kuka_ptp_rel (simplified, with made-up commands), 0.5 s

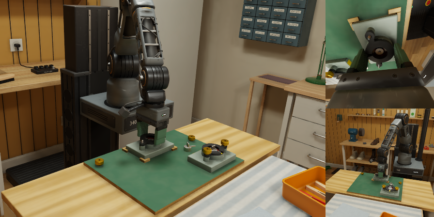R joints 27 21 119 -1 40 -115, 407 -181 59, -1 -1 -100, -100 2 0, 66. Torso joints 478. Base. Camera 1051 -854 482, -63 70 -33, 73 68 6

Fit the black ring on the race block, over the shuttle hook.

PTP_REL {A1 -0.01, A2 0.08, A3 0.01, A4 -0.04, A5 -0.09, A6 0.04}
GRIP(81.5)
